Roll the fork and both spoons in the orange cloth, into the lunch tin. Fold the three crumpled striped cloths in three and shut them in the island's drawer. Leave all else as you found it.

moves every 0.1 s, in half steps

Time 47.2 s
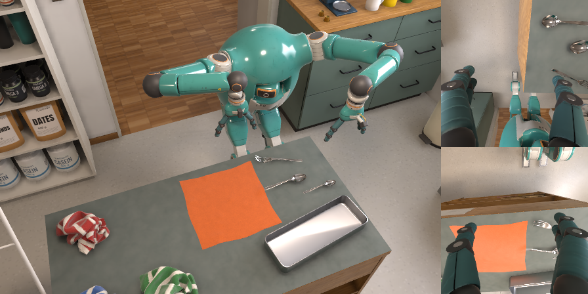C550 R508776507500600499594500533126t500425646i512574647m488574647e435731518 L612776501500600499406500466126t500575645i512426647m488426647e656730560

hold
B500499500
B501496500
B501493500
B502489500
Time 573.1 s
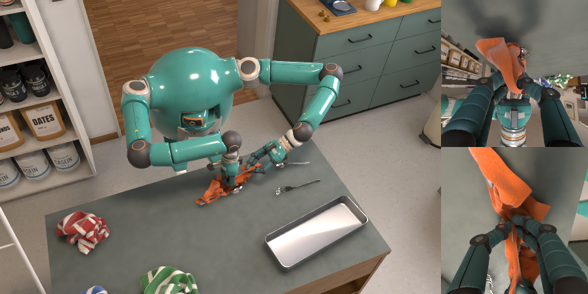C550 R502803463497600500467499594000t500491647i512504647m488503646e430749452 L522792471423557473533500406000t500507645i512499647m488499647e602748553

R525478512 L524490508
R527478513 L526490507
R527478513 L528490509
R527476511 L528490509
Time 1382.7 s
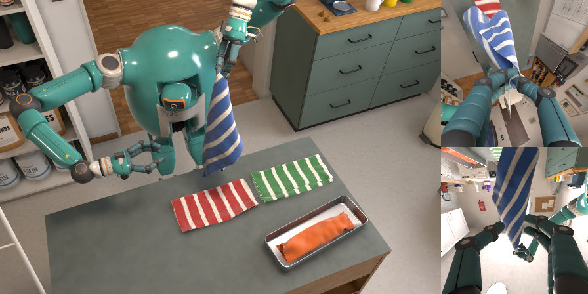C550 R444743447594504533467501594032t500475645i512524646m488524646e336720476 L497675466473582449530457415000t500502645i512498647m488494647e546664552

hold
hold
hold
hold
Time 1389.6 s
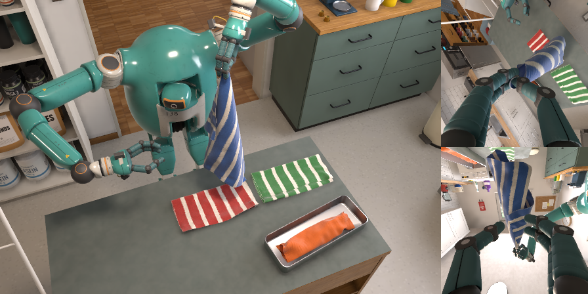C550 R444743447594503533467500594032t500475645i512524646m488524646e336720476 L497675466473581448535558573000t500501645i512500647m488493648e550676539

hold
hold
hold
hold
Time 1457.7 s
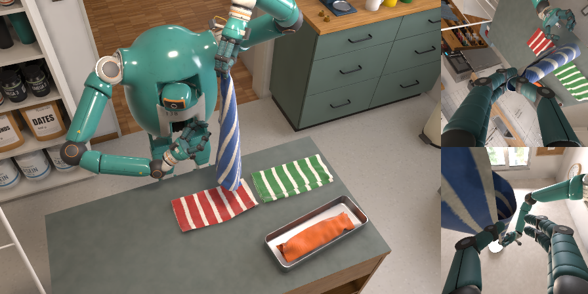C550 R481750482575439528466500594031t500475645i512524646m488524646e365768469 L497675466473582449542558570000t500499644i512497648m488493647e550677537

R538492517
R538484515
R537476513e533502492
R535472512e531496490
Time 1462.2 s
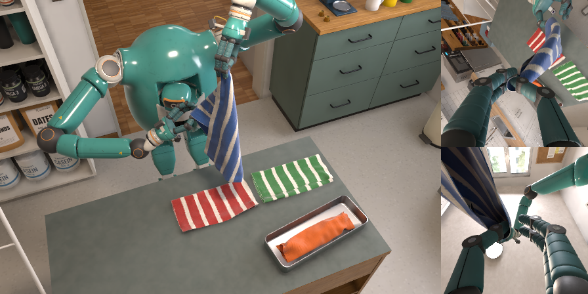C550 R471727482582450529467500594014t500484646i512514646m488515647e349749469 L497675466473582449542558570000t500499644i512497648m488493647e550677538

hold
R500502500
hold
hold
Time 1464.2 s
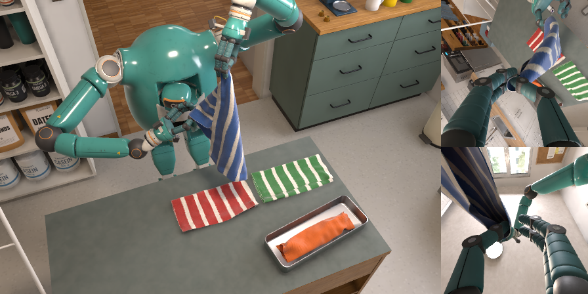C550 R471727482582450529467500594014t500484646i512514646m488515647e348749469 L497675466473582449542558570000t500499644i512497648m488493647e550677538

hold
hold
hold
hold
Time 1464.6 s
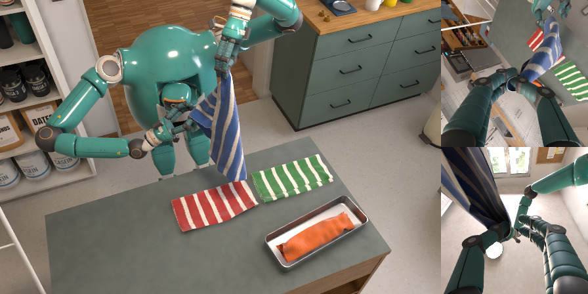C550 R471727482582450529467500594014t500484646i512514646m488515647e348749469 L497675466473582449542558570000t500499644i512497648m488493647e550677538

hold
hold
hold
hold
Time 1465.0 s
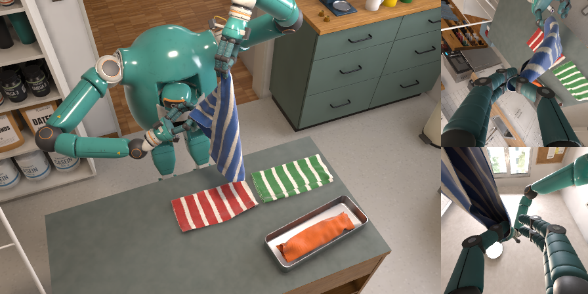C550 R471727482582450529467500594014t500484646i512514646m488515647e348749469 L497675466473582449542558570000t500499644i512497648m488493647e550677538

hold
hold
hold
hold
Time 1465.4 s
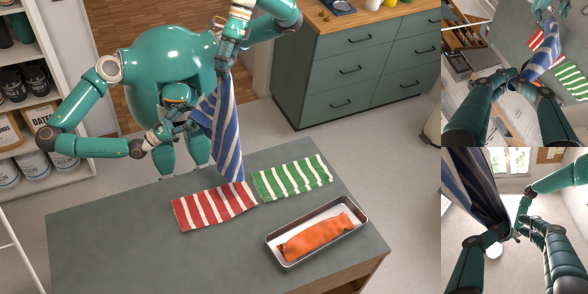C550 R471727482582450529467500594014t500484646i512514646m488515647e348749469 L497675466473582449542558570000t500499644i512497648m488493647e550677538

hold
hold
hold
hold
R499500496500498502500 L500500500504484509500
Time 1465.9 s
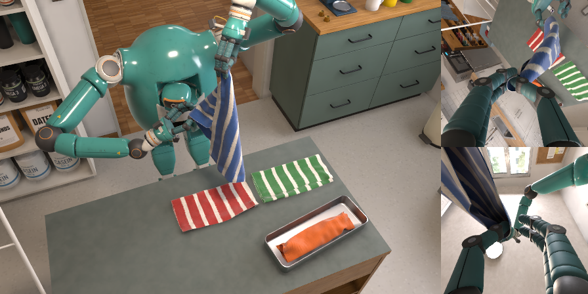C550 R471727482582450529467500594014t500484646i512514646m488515647e348749469 L497675466473582449542558570000t500499644i512497648m488493647e550677538

R496498491498498502500 L500500500510468518500
R496498489498498502500 L500500500513460524500
R496500489 L500500500516456528500
R498500490500498502500 L500500500516452531500
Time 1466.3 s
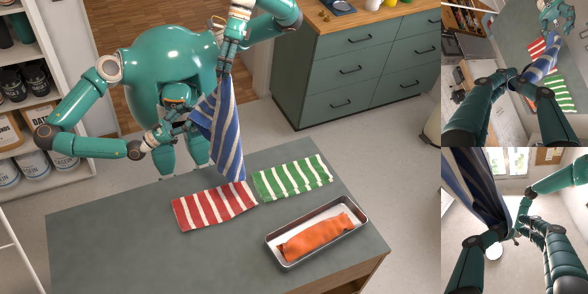C550 R470727480582451530465500594014t500484646i512514646m488515647e348746469 L497675466473582449510555583000t500499644i512496648m488493647e550676538

R498500490498498502500 L500498500517448533500
R496500489498498502500 L500500500517446533500
R496498489498498502500 L500500500519442535500
R496498491498498502500 L500500500519440537500t500479486e498488513
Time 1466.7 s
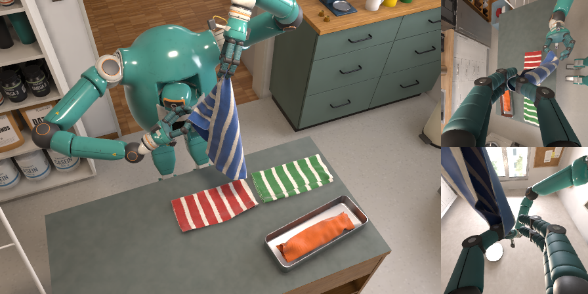C550 R469727477582453532464500593014t500484646i512514646m488515647e347744468 L497675466473582449462540583000t500498644i512497648m488494647e550675540

R498500490498498502500 L500500500520440539500
R498500488 L500500502522438539500
R496500489500498502500 L500500500522436541500
R496500491500498502500 L500500500522432541500
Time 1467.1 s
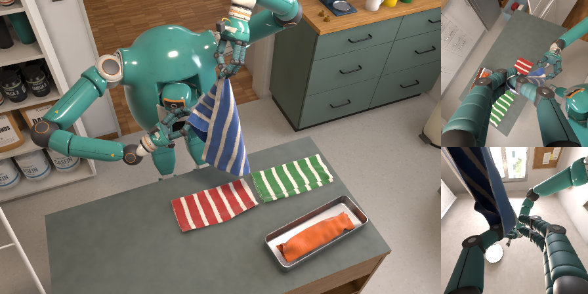C550 R469727475583454533463500593014t500484646i512514646m488515647e347742468 L497675466473582449420511559000t500498643i512497648m488494647e550673542

R496500491498498502500 L500500500522432542500
R496498489498498502500 L502500500522432542500
R498498488498498502500 L502498500522432542500e499490515
R498500490498498502500 L500498500520434541500
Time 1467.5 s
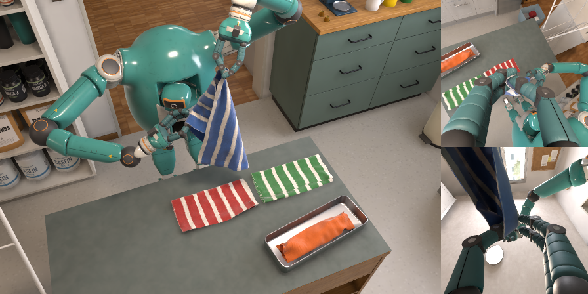C550 R468727473583456535461500592014t500484646i512514646m488515647e347739468 L497675466473582449404475512000t500498643i512497648m488495647e549672544

R496500491 L500500500522434541500
R496498491498498502500 L500500500522432541500
R498500490499498504500 L500500500520434541500
R498500490 L500500502520436541500e499488515
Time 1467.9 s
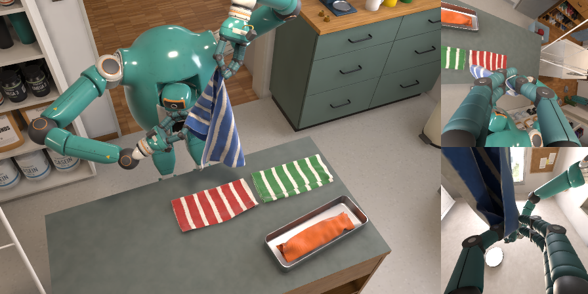C550 R467727471583459536460500592014t500484646i512514646m488515647e347737468 L497675466473581448423450461000t500498643i512496648m488496647e549670546

R496500489500498502500 L500500500522438539500
R496498489 L500498500520440539500
R496500489498498502500 L500500500519442537500
R496500491498498502500 L502502500519444535500
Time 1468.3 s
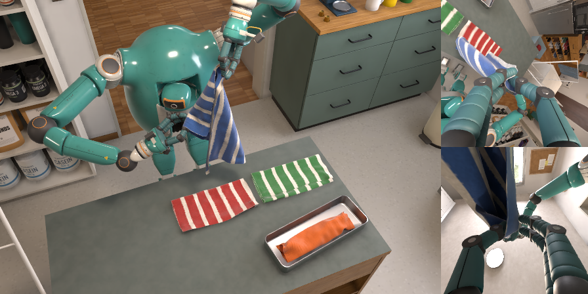C550 R466727468583460538459500591014t500484646i512514646m488515647e347736468 L497675466473581449465442426000t500497643i512496648m488496647e548668548

R498498490498498502500 L500500500519446533500
R498500490498498502500e504486497 L498502500516450531500
R496500489498498502500 L498498500514452528500
R496500489 L502498500515456526500
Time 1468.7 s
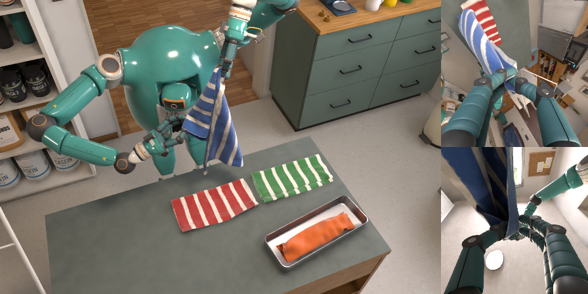C550 R466727466584462539457500591014t500484646i512514646m488515647e348733467 L497675466473581448509449415000t500497642i512496648m488496647e547667550

R496500491500498502500 L500500500513462524500
L500502500507478515500
hold
hold
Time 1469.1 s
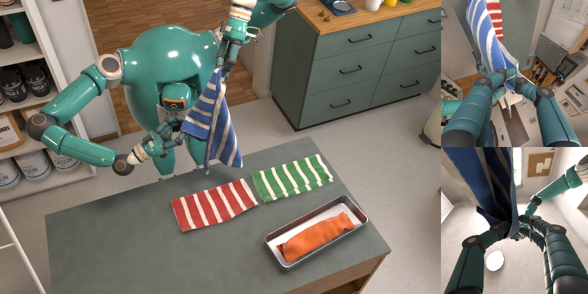C550 R465727465584463540457500590014t500484646i512514646m488515647e348733467 L497675466473581448530456415000t500497642i512496648m488496647e547666550

hold
hold
hold
hold
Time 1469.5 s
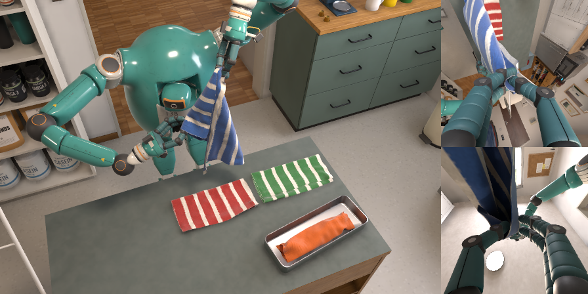C550 R465727465584462540457500590014t500484646i512514646m488515647e348733467 L497675466473581448530456415000t500497642i512496648m488496647e547666550

hold
hold
hold
hold
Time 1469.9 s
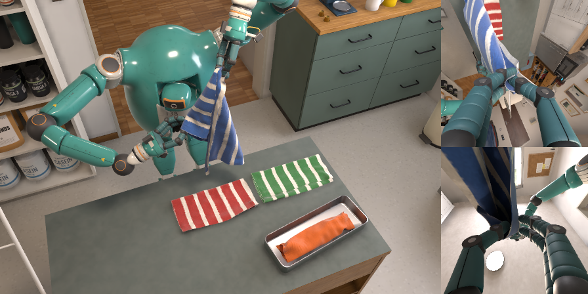C550 R465727465584462540457500590014t500484646i512514646m488515647e348733467 L497675466473581448530456415000t500497642i512496648m488496647e547666550

L500500500495496495500
L498500500489494488500e493486518
L498498502489492486500
R500500500 L498498502489492486500
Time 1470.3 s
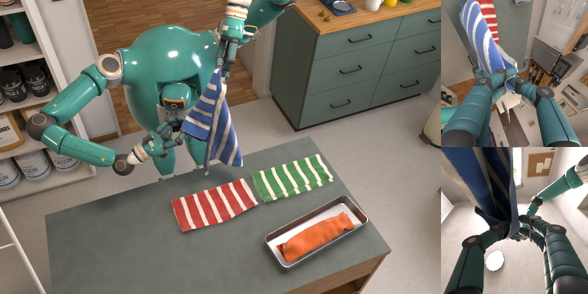C550 R465727465584462540457500590014t500484646i512514646m488515647e348733467 L497675466481580443530449419000t500497642i512496648m488496647e546664553

L500502500489494486500
L500502500487494486500
L498500502488492488500
L498500502487492486500
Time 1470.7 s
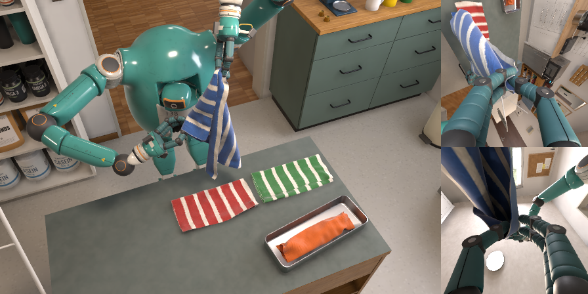C550 R465727465584462540457500590014t500484646i512514646m488515647e348733467 L497675466492576435528439426000t500497642i512495648m488496647e545662556

L498500500489494486500
L498500500489494486500
L498500500489492486500e497496507
L498500502487492486500e500500498
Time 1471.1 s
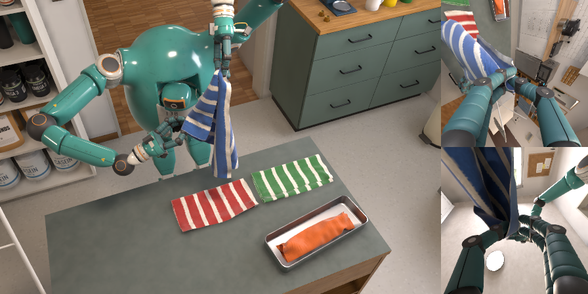C550 R465727465584462540457500590014t500484646i512514646m488515647e348733467 L497675466503570429525430433000t500496642i512495649m488495647e544661558

L498502500487494486500
L498502500489494488500e497500496
L498500500494496491500
hold
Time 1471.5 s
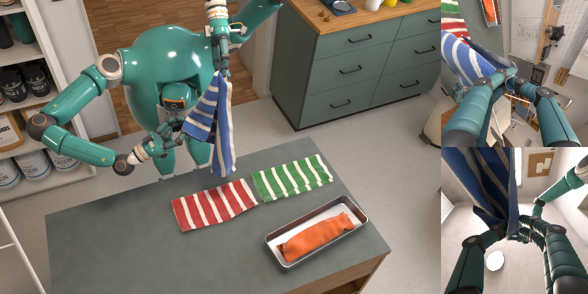C550 R465727465584462540457499590014t500484646i512514646m488515647e348733467 L497675466512564424521424439000t500496642i512495649m488495647e544661557

hold
hold
hold
hold
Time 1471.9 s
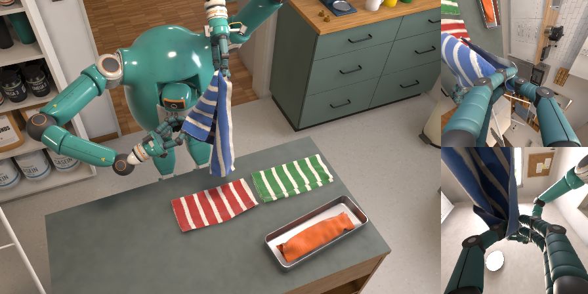C550 R465727465584462540457500590014t500484646i512514646m488515647e348733467 L497675466512564424521424439000t500496642i512495649m488495647e544661557

hold
hold
hold
hold
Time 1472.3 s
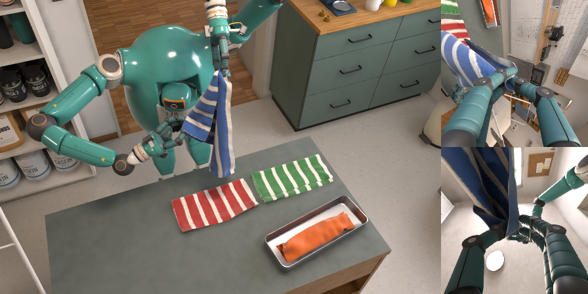C550 R465727465584462540457500590014t500484646i512514646m488515647e348733467 L497675466512564424521424439000t500496642i512495649m488495647e544661557

L500500500
hold
hold
hold
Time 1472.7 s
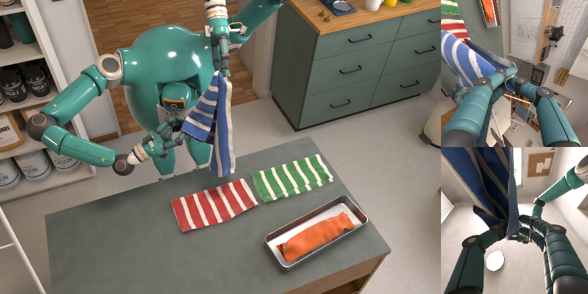C550 R465727465584462540457500590014t500484646i512514646m488515647e348733467 L497675466512564424521424439000t500496642i512495649m488495647e544661557

hold
hold
hold
hold
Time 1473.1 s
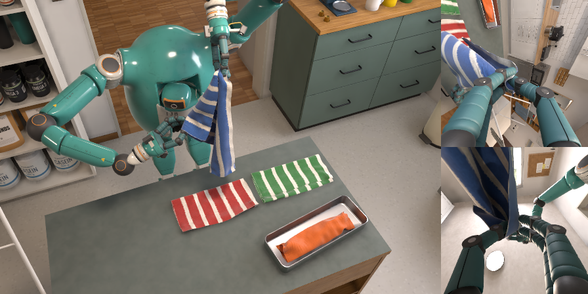C550 R465727465584462540457500590014t500484646i512514646m488515647e348733467 L497675466512564424521424439000t500496642i512495649m488495647e544661557

hold
hold
hold
hold
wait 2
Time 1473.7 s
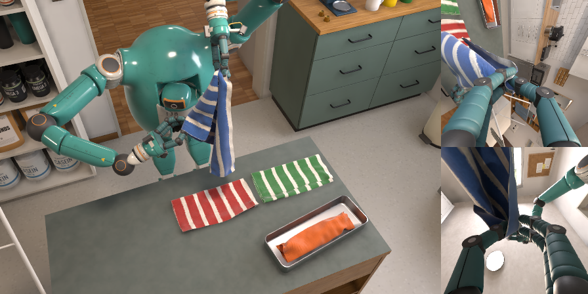C550 R465727465584462540457500590014t500484646i512514646m488515647e348733467 L497675466512564424521424439000t500496642i512495649m488495647e544661557

hold
hold
hold
hold
hold
